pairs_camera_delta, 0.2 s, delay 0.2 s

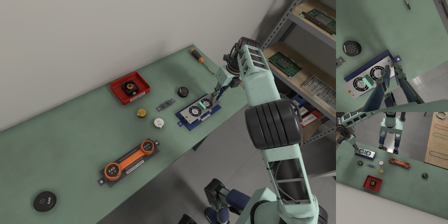R 226 -72 877, -16 52 84, 92 -24 32, 14. Base. Camera 722, 15 -52 -84

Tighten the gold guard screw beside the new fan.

position x=+2 y=-3 z=+2 rotation rx=+9.0 ry=-28.5 rz=-46.4 grip=+1 | base forward=+0 left=+0 turn_left=+0.0
